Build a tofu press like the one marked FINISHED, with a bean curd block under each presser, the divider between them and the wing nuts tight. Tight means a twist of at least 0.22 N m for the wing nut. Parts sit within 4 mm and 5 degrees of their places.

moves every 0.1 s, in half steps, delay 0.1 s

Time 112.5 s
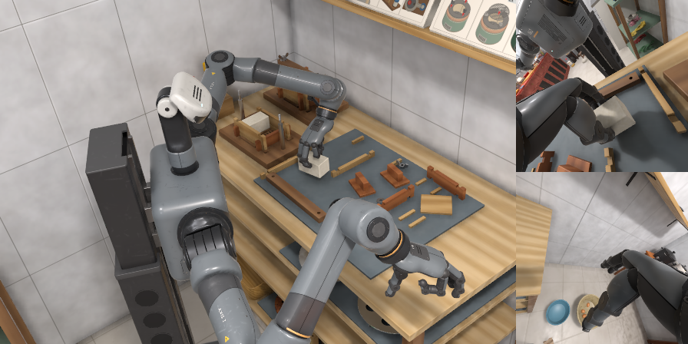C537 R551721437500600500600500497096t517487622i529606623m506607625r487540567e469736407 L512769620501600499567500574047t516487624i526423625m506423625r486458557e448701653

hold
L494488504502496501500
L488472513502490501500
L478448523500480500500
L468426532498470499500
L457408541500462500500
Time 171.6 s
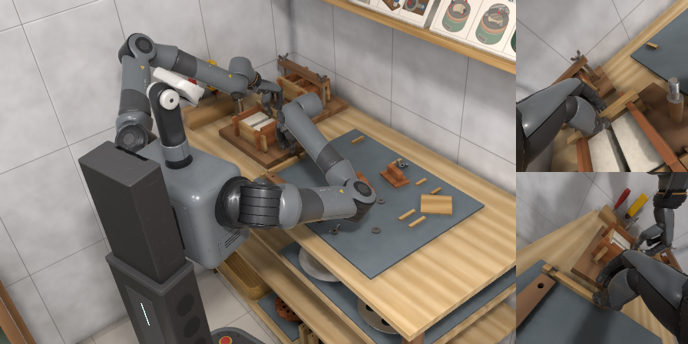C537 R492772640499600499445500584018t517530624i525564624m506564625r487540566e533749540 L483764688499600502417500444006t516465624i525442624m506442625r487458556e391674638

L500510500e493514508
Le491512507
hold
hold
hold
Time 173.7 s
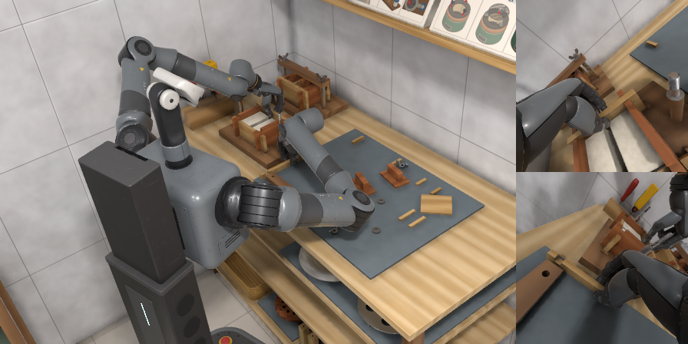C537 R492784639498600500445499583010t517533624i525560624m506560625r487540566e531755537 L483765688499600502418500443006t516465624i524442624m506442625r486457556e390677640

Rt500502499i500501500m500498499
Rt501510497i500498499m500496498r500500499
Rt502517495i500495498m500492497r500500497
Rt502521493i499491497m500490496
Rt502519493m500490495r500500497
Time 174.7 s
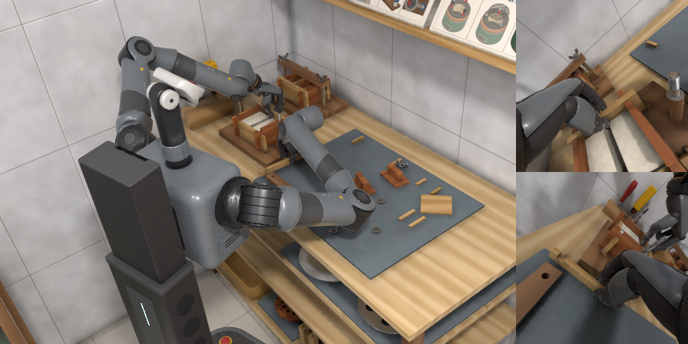C537 R492782639498600500445499583006t517536623i525560624m506558625r487540560e532754537 L483765688499600502418500443006t516465624i524442624m506442625r486457556e390677640

R500474500
R500484500
R500492500r500501499
hold
hold
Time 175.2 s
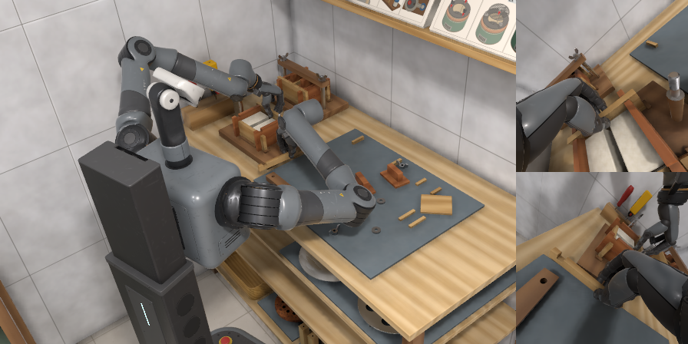C537 R492777639498600500445499583006t517536623i525560624m506558625r487542557e532752538 L483765688499600502418500443006t516465624i524442624m506442625r486457556e390677640

hold
R497486501501500503500 Lt500490497i500505498m500505498
R495468502503498503500 Lt500501500i500501500m500501500
R490440503505496504500 L499494497i500499500m500499500e491506505
R488414504508494507500 L500488500t500501500i500498500m500498500e485508505
R483392506510492508500 L502472505t500501500i500498500m500498500e486508503
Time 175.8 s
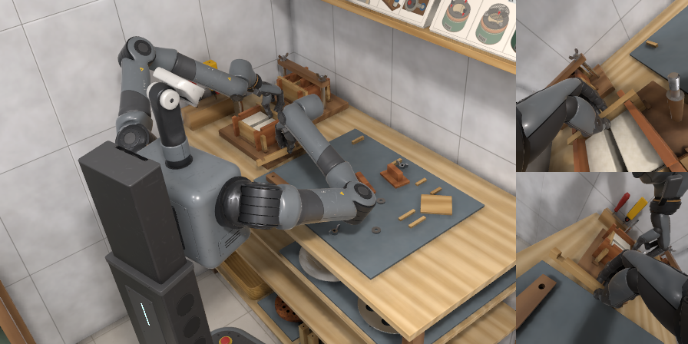C537 R491770640496600502444496582006t517536623i525560624m506558625r487542557e533750539 L483765688499600502418500443009t516467624i525441625m506442625r486457556e389678641

R480382507511490509500 L507458514t500502500i500497500m500497500e488510504
R477386510513488512500 L515450536t500504499i500495500m500495499r500502504e501514507
R472398510516484515500 L525450562t501502499i500499500m500498499r500501505
R464426515520480519500 L536456586502500501500t501506499i501494500m500494499r500501505
R458456519524476525500 L542462599500498500500t500506500i501494500m500493500r500501505
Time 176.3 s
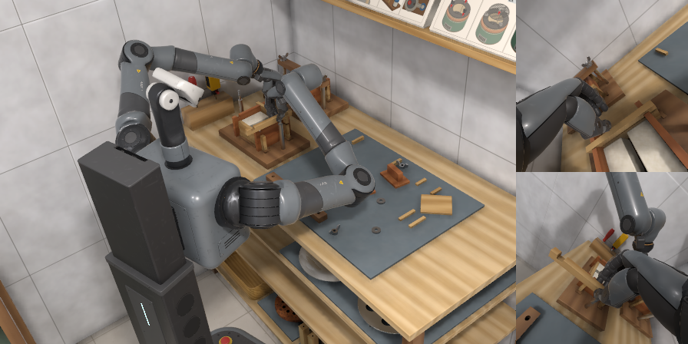C537 R484740642485598512436481574006t517536623i525560624m506558625r487542557e533741546 L486754696499600502418500443017t516471623i525436624m506437625r487458559e389681642

R450484523529472529500 L534470587494496500500r500501505
R442500526533470531500 L520476562485496500500r500501504
R443504522532472528500 L500482526474492500500
R451504519529476525500 L481488492463488500500
R464504514520482519500 L468490468455484499500r500500501
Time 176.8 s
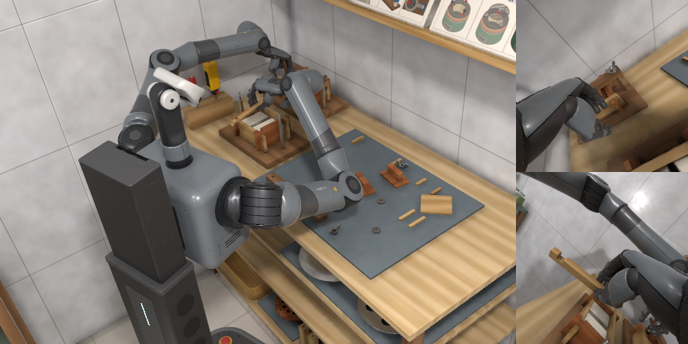C537 R470734649455584530430446547006t517536623i525560624m506558625r487542557e525751550 L493747714499599489420493441030t516476623i526430624m506430625r487460566e407692645

R479502509511490511500 L461492454448482500500e484500502
R490500503505496504500 L456494448446484500500e476498505
L457496446446484500500e471500508
R500500500 L457498446445484502500
L457498446445484502500
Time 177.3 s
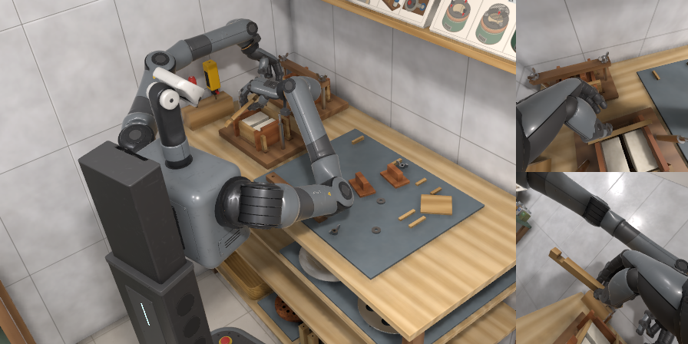C537 R464734651445576534432435534006t517536623i525560624m506558625r487542557e520755552 L483745701505584446428465440030t516477623i526430624m506430625r487460567e402693647

L457500446444482501500e449522509
L456502443444482501500e438536514
L456502443444484501500e435542510
L456500443445484502500e431546506
L455502441445484502500e425544500
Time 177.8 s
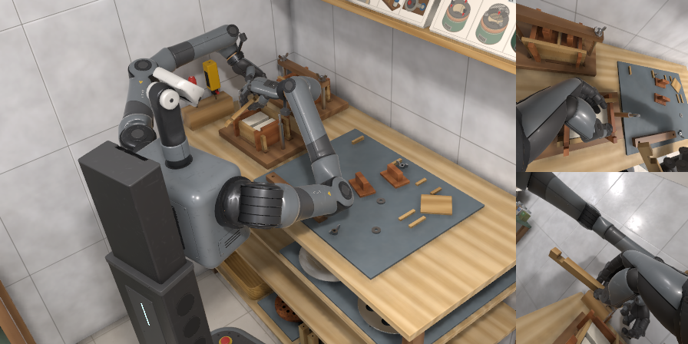C537 R464734651445576534432435534006t517536623i525560624m506558625r487542557e520755552 L472743684517546413436438455030t516477623i526430624m506430625r487460567e387700649

L455502441444482501500e422546494
Rt501518494r500501499 L455502441444482501500e423542488
L457504441445484502500e427538483
L465506449451486499500e437536481
L470512457454486501500e442546478
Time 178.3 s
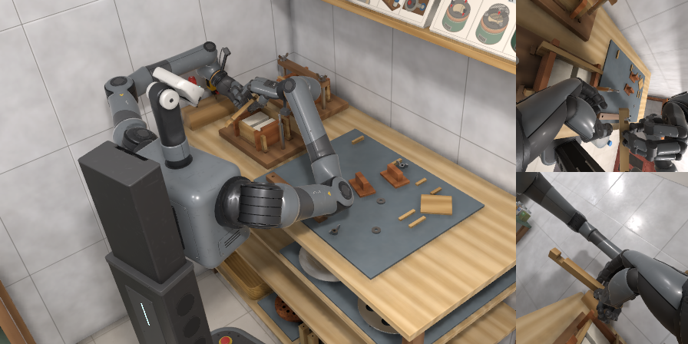C537 R464734651445576534432435534006t517536623i525559624m506558625r486543556e520755552 L461742668531498405441422482030t516477623i526430624m506430625r487460567e367711647

L473518465456486502500e445568476
L473524470454488501500e452582474
L474528474451486499500e453590466
L475532477449484499500e455598456
L473536476446484500500e457600446
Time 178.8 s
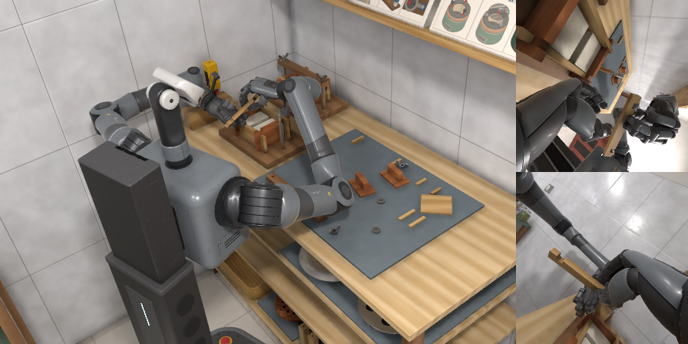C537 R464734651445576534432435534006t517536624i525559624m506558625r486543556e520755552 L454745659543459420441420509030t516477623i526430624m506430625r487460567e352730639

L473536476446484500500e460594438
L477532478449484499500e463586431
L486518477455486499500e473572435
L495502474463490500500e480552444
L511484474476494501500e488536461
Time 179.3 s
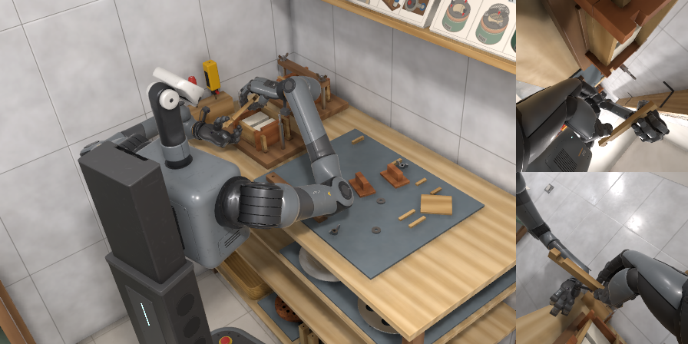C537 R464734651445576534432435534006t517536624i525559624m506558625r486543556e520755552 L448752654552428455436432536030t516477623i526430624m506430625r487460567e342753622

L518474477487496499500e496526477
L517476485e503518488
L512482492498500499500e506514491
L506490496e507512494
L503496497e505512493
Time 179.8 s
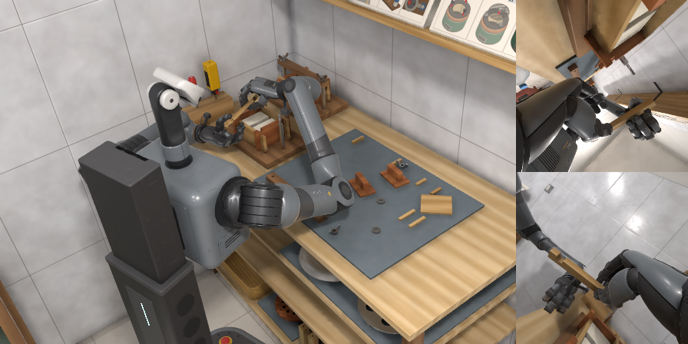C537 R464734651445576534432435534006t517536624i525559624m506558625r486543556e520755552 L452747649553422466435437542030t516477623i526430624m506430625r487460567e341760616

Le503508497
L500500500
hold
hold
L503494497
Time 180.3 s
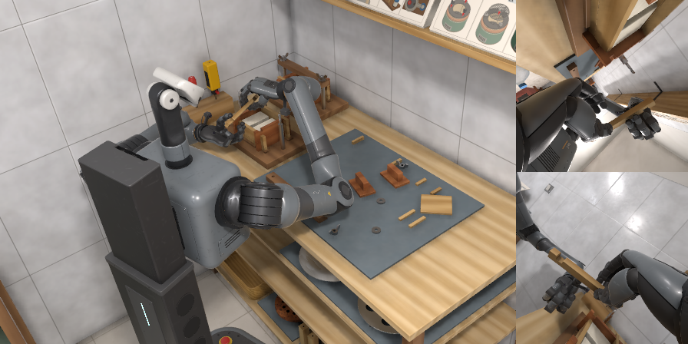C537 R464734651445576534432435534006t517536624i525559624m506558625r486543556e520755552 L452747649553422466435437542030t516477623i526430624m506430625r487460567e342762615

L507486494502498501500e503510493
L513476490503498499500e507520488
L516472487503498499500e512522487
L518468488e513522488
L518472488500498500500e513522490
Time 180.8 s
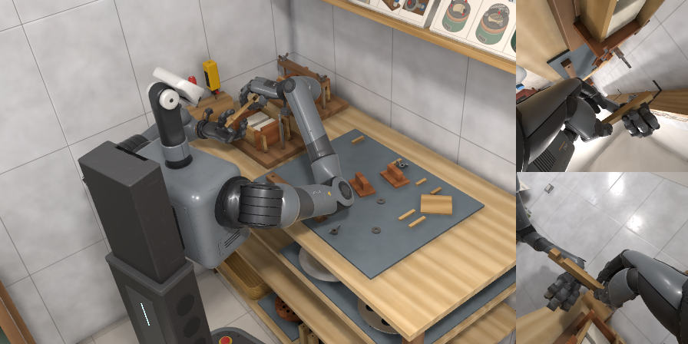C537 R464734651445576534432435534006t517536624i525559624m506558625r486543556e520755552 L455741647553423465434436540030t516477623i526430624m506430625r487460567e343765613

L512480492e510518491
L507488494e509514493
Le506508496
hold
hold
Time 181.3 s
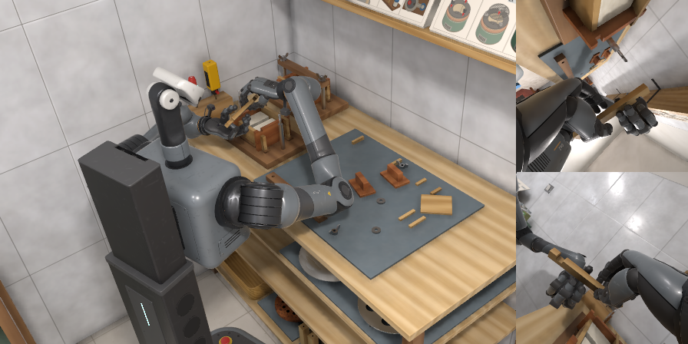C537 R464734651445576534432435534006t517536624i525559624m506558625r486543556e520755552 L457738645553423466434437540030t516477623i526430624m506430625r487460567e346769611

Lt500498500i500502500m500503500
Lt500496500i500504500m500505500
Lt500496500m500505500
Lt500496500i500504500m500505500
Lt500497500i500504500m500505500
Lt500497500i500504500m500505500
Lt500497500i500504500m500505500
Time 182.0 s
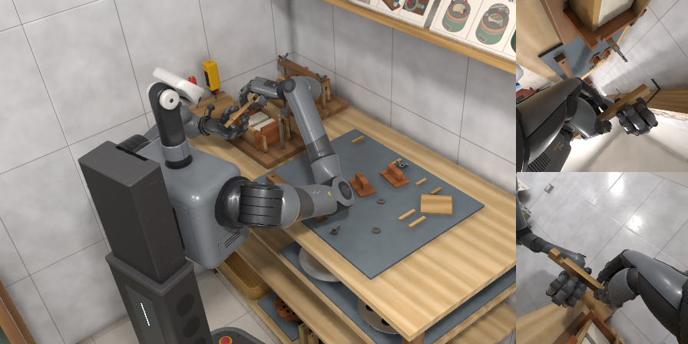C537 R464734651445576534432435534006t517536624i525559624m506558625r486543556e520755552 L457738645553423466434437540018t517471623i525436624m506438625r487460567e346769611

Lt500496500i500504500m500505500
Lt500496500i500504500m500505500
Lt500496500i500505500m500505500
Lt500501500i500505500m500500499
Li500505500
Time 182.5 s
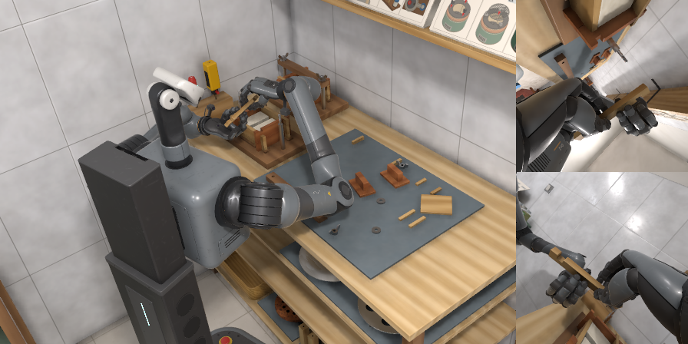C537 R464734651445576534432435534006t517536624i525559624m506558625r486543556e520755552 L457738645553423466434437540009t516468624i524442625m506443626r487460567e346769611

Lt501492498i500502499m500505498r500500499
Lt502483495i500505497m500509497r500500497
Lt502478493i499508496m500511496
Rt503518493m500490495 Lr500500497
Lr500500497
Lr500500497
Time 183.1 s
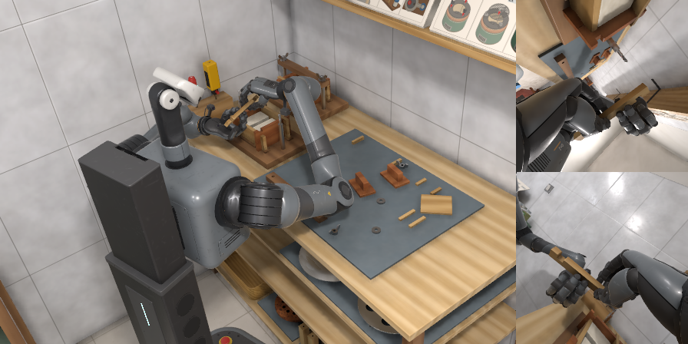C537 R464734651445576534432435534006t517536624i525559624m506558625r486543556e520755552 L457738645553423466434437540007t516467623i524443624m506444625r487460564e346769611

Lr500500497
Rt501514495i499493498m500492496
Rt500505499i500498500m500497499 Lr500500497
Rt500499500i500501500m500501500
Rt500499500i500501500m500501500
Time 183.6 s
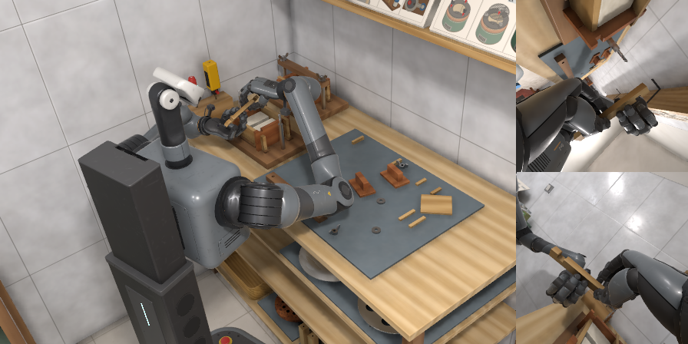C537 R464734651445576534432435534008t517535624i525560625m506558625r486543556e520755552 L457738645553423466434437540006t516467623i524443624m506444625r487460559e346769611

Rt500499500i500502500m500502500 Lm500511495r500499499
Rt500498500i500502500m500502500
Rt500494500i501506500m500507500r500499502
Rt500493500r500499505 Lr500499499
Rt500496500i500503500r500499505
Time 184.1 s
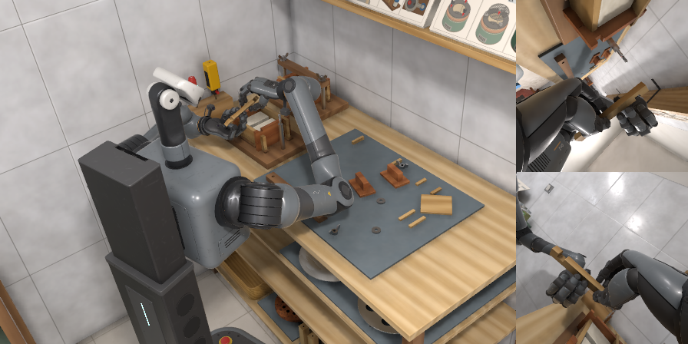C537 R464734651445576534432435534018t517530624i525565624m506564625r487542557e520755552 L457738645553423466434437540006t516467623i524443624m506444625r487459557e346769611

Rr500499505
Rr500499505
R503496497r500499505
R507490494
R513480490
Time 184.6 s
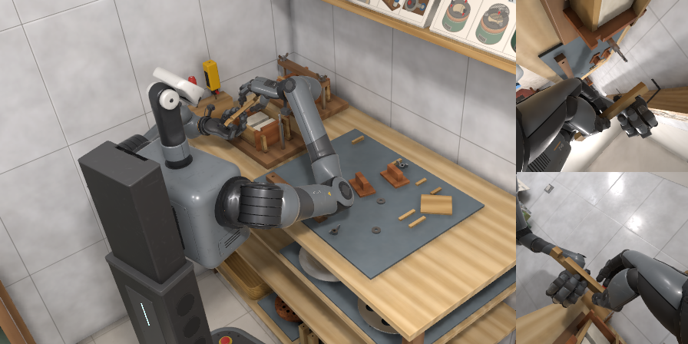C537 R464733650445576534432435534023t517527624i525566624m506567625r487541566e520755552 L457738645553423466434437540006t516467623i524443624m506444625r487458557e346769611

R521470487
R526464483
R526464483
R519472486
R512482492
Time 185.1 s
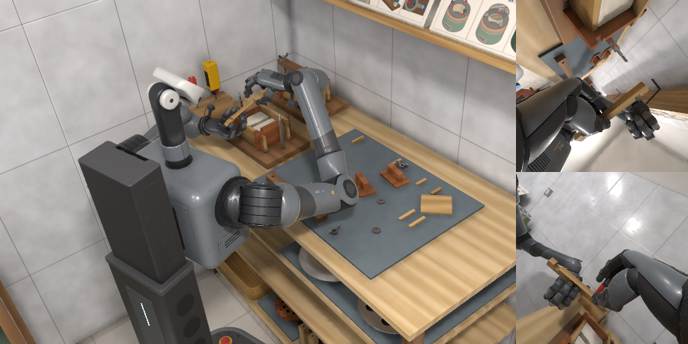C537 R470725647445576534432435534023t517527624i525566624m506567625r487540566e523752551 L457738645553423466434437540006t516467623i524443624m506444625r487458557e346769611

R506490496
R503496499
hold
hold
hold
R509502495499504502500t500495500i500505501m500505500 L501500503506500500500
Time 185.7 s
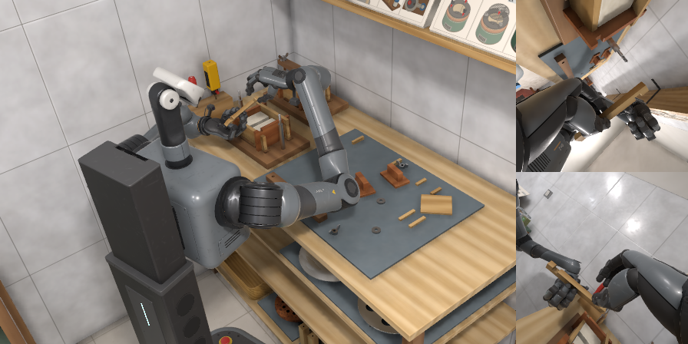C537 R471724646445576534432436534023t517527624i525566624m506567625r487540566e524751551 L457738645553423466434437540006t516467623i524443624m506444625r487458557e346769611

R521508487497512503500t500489500i501511501m500510500 L501500507513504499500t503481493m500512494r500499500e517508507
R539514473491524505500t500484500i501515500m500515500 L501502513526508500500e532512517
R556520462489536506500t500482500i502517500m500517500 L503502519536510502500e534500533
R569524452486544507500t500482499i502517499m500518499 L504504523545512501500e534482550
R578528445484550508500t500482500i502518500m500518500 L505504526551516501500
